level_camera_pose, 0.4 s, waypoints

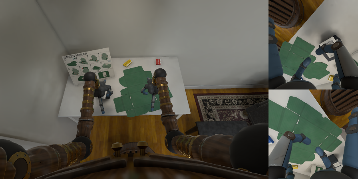R 130 979 492, -14 99 -1, -99 -14 -6, 28, tips 0 -24 163, 145 0 159, 0 24 163, -145 0 159. L -244 979 471, 14 99 1, -99 14 -6, 28, tips 0 24 163, 146 0 157, 0 -24 163, -143 0 160. Base. Camera 1140, 0 88 48, 100 0 0
R532745373486599499401486494028t500500500i500500500m500500500r500500500 L439745368514599501401514494028t500500500i500500500m500500500r500500500 B500500500

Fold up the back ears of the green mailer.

R533745373486599499401486494028i502500499m500499500r498500499 L439745368514599501401514493028i501500500m500501500r496500497 B539388550
